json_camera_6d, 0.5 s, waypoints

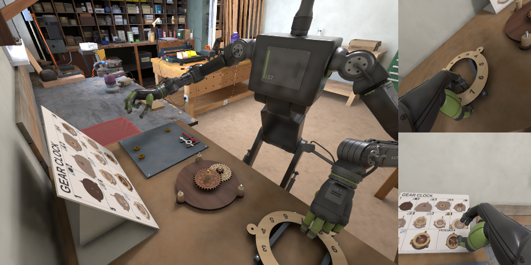R -248 -78 725, -22 91 -35, -78 -38 -50, 32, tips 15 23 124, 24 70 126, 7 70 125, -10 40 66, -22 39 59. L 310 251 512, -1 84 54, 68 -39 62, 44, tips 15 -17 124, 24 -76 125, 7 -77 125, -10 -40 66, -21 -39 60. Base. Camera 1362, 2 -84 -54
{"right": {"position": [-0.248, -0.078, 0.725], "rotation": [0.588, -0.165, -0.792, -0.779, -0.382, -0.498], "gripper": 0.032, "thumb": [0.015, 0.023, 0.124], "index": [0.024, 0.070, 0.126], "middle": [0.007, 0.070, 0.125], "ring": [-0.010, 0.040, 0.066], "little": [-0.022, 0.039, 0.059]}, "left": {"position": [0.310, 0.251, 0.512], "rotation": [-0.733, -0.375, 0.568, 0.681, -0.394, 0.617], "gripper": 0.044, "thumb": [0.015, -0.017, 0.124], "index": [0.024, -0.076, 0.125], "middle": [0.007, -0.077, 0.125], "ring": [-0.010, -0.040, 0.066], "little": [-0.021, -0.039, 0.060]}, "base": [0.000, 0.000, 0.000]}

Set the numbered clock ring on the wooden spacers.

{"right": {"position": [-0.248, -0.078, 0.725], "rotation": [0.588, -0.165, -0.792, -0.778, -0.382, -0.498], "gripper": 0.032, "thumb": [0.015, 0.023, 0.124], "index": [0.024, 0.070, 0.126], "middle": [0.007, 0.071, 0.126], "ring": [-0.010, 0.040, 0.066], "little": [-0.021, 0.039, 0.059]}, "left": {"position": [0.311, 0.255, 0.514], "rotation": [-0.732, -0.376, 0.568, 0.681, -0.394, 0.617], "gripper": 0.036, "thumb": [0.015, -0.022, 0.124], "index": [0.024, -0.071, 0.125], "middle": [0.007, -0.073, 0.125], "ring": [-0.010, -0.040, 0.066], "little": [-0.022, -0.039, 0.060]}, "base": [0.000, 0.000, 0.000]}
